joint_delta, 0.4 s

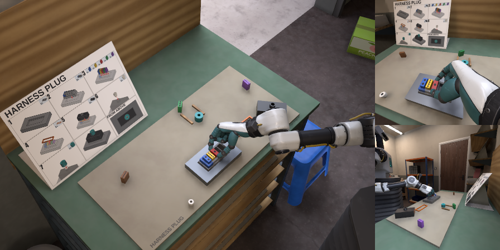R joints -9 35 111 14 -47 78, 482 -372 67, 48 42 -77, 69 -72 4, 13, tips 15 27 124, 15 64 125, 6 45 62, -10 43 56, -22 42 51. Torso joints 398. Base. Camera 589 401 1247, -1 -60 -80, -100 1 1

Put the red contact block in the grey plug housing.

R500498498499502498502t500498500i500502500m500500500r500500500l501499500 B500500500
